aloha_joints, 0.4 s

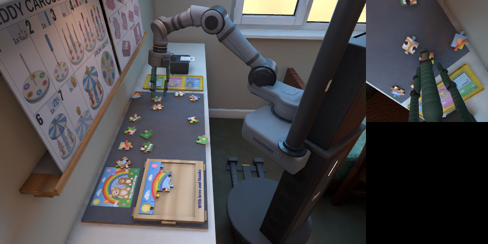R joints -5 -29 43 69 -10 78 -137, 569 315 51, -8 18 -98, 60 79 10, 57. Torso joints 581. Base. Camera -301 779 633, 64 -46 -61, -58 -82 1
[-0.085, -0.498, 0.745, 1.209, -0.175, 1.369, -2.384, 0.45, 0.581, 0.000, 0.000, 0.000]

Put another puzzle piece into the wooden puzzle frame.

[-0.186, -0.486, 0.783, 1.151, -0.395, 1.435, -2.307, 0.45, 0.581, 0.000, 0.000, 0.000]
